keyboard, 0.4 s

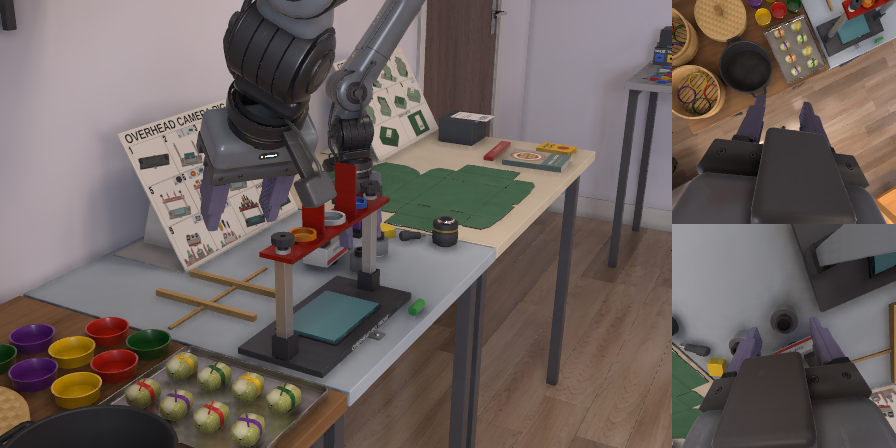R 49 624 1579, 9 99 -8, -70 0 -71, 70. L -93 286 796, -24 83 51, 90 0 43, 50. Base. Camera 1480, 0 35 93, 100 0 0

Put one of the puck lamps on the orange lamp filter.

R> f13 s2
